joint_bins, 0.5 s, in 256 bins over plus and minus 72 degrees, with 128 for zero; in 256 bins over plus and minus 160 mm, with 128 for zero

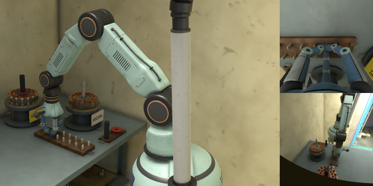R joints 26 39 99 5 36 27, 451 -225 38, 0 0 -100, 55 -84 0, 2, tips 0 -8 146, 6 5 145, -10 6 147. Torso joints 288. Base. Camera 6 1157 806, 5 -93 -37, -99 -8 7

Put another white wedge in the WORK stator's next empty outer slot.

128 125 128 128 131 129 0 128 129 127 128 127 128 128 128 128 128 128 128 128
